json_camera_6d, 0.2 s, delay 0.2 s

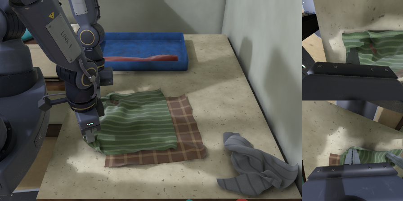R -164 96 833, -1 73 68, -38 -64 67, 2. L -172 17 988, 1 93 36, 99 -6 13, 0. Base. Camera 611, 0 -81 -59
{"right": {"position": [-0.164, 0.096, 0.833], "rotation": [-0.925, 0.253, -0.282, -0.379, -0.636, 0.672], "gripper": 0.002}, "left": {"position": [-0.172, 0.017, 0.988], "rotation": [-0.141, -0.358, 0.923, 0.990, -0.062, 0.127], "gripper": 0.000}, "base": [0.000, 0.000, 0.000]}

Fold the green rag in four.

{"right": {"position": [-0.165, 0.108, 0.829], "rotation": [-0.988, 0.097, -0.117, -0.151, -0.727, 0.670], "gripper": 0.003}, "left": {"position": [-0.172, 0.019, 0.990], "rotation": [-0.141, -0.360, 0.922, 0.990, -0.064, 0.127], "gripper": 0.002}, "base": [0.000, 0.000, 0.000]}
